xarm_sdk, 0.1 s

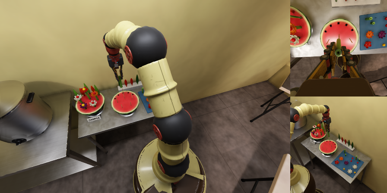R 653 -85 366, 1 0 -100, -34 -94 -1, 15. Camera 38 146 982, 47 -36 -80, -60 -80 0
arm.set_servo_cartesian([652.5, -85.0, 365.6, -179.7, -0.5, -20.1])
arm.set_gripper_position(93)

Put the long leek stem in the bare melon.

arm.set_servo_cartesian([648.9, -86.1, 350.1, -179.4, -0.5, -20.1])
arm.set_gripper_position(3)
